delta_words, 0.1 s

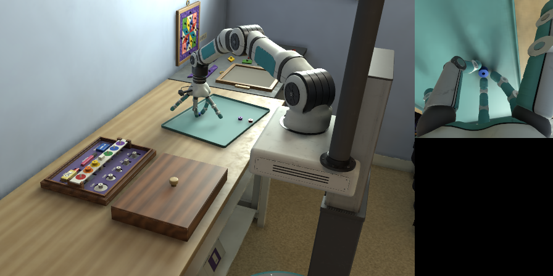R -8 847 1807, 0 100 0, 28 0 96, 28, tips 0 -22 146, 113 -37 129, 13 17 147, -13 18 147, -113 -37 129. Base. Camera 866, 2 48 88, 100 -4 0

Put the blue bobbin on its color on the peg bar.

R near 1 open 1t500500500i500501501m500500500r500500500l499500500 B500500500
